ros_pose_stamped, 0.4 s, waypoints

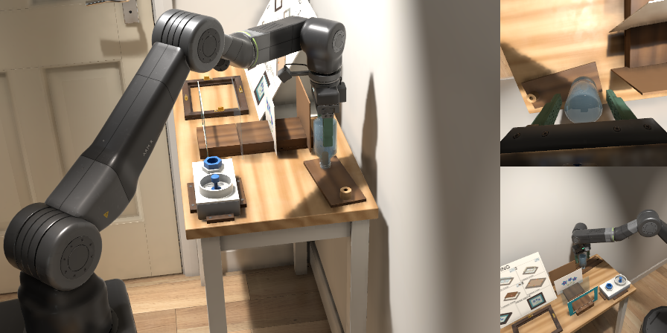R 670 387 98, 0 -1 -100, 21 98 -1, 76. Base. Camera 114 -1154 989, 21 83 -51, 96 -27 -5
pose: {position: {x: 0.6697, y: 0.3871, z: 0.0976}, orientation: {x: 0.106, y: 0.994, z: -0.003, w: 0.001}}
gripper: {position: 0.0759}
base: {forward: 0.0000, left: 0.0000, turn_left: 0.000}

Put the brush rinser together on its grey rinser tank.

pose: {position: {x: 0.6700, y: 0.3872, z: 0.0975}, orientation: {x: 0.105, y: 0.994, z: -0.002, w: 0.002}}
gripper: {position: 0.0399}
